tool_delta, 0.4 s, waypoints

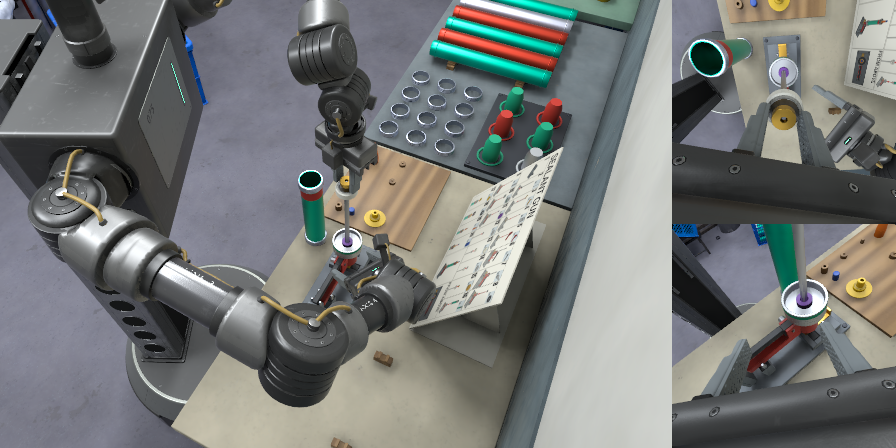R 15 954 572, -43 60 67, 84 0 54, 76. L 0 783 657, 0 100 0, 72 0 -69, 32. Base. Camera 1109, -2 82 58, 100 2 0

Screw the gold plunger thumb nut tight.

R499500501500501500500 L501500500500500428481 B500500500
